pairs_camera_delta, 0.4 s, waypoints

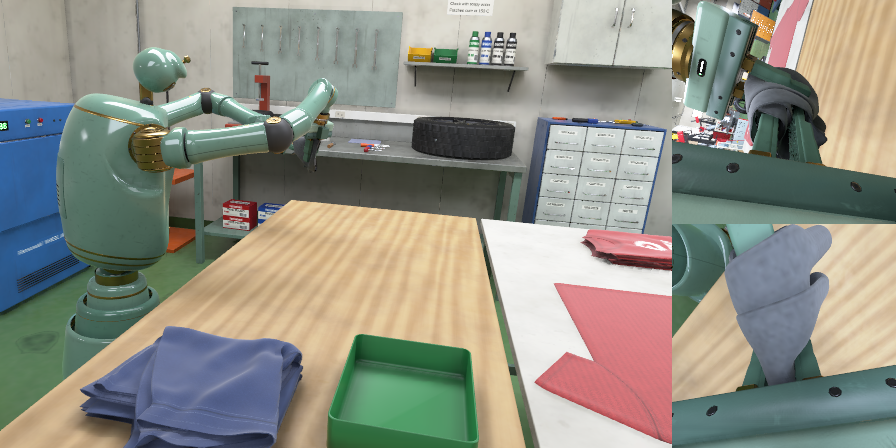R -85 -214 1681, -22 88 42, 69 -16 70, 17. L -119 -253 1707, 70 45 -56, -36 89 27, 12. Base. Camera 525, 5 -96 -28

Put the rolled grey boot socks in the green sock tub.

R: position x=+0 y=+0 z=+0 rotation rx=+0.4 ry=-0.2 rz=-0.3 grip=-5 | L: position x=-6 y=-3 z=+5 rotation rx=+0.1 ry=+0.2 rz=+0.4 grip=+1 | base forward=+0 left=+0 turn_left=+0.0
